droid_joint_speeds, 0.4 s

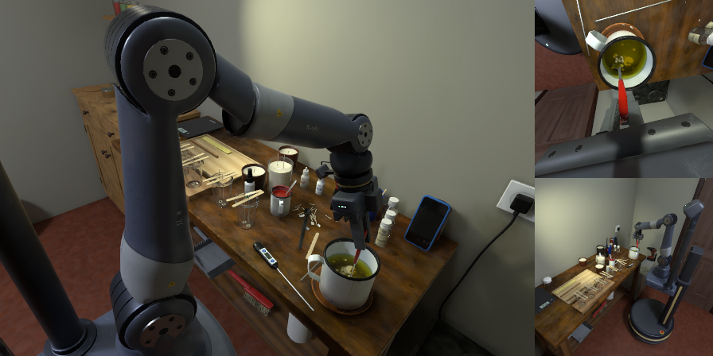R joints 14 15 95 -21 64 -103, 428 -161 192, 4 -34 -94, 99 13 0, 15. Torso joints 532. Base. Camera -37 -328 618, 61 58 -54, 71 -71 4

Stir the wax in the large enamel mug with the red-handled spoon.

[-0.29, 0.18, -0.23, -0.01, 0.15, 0.26, 0.93, 0.000, 0.000, 0.000, 0.000]
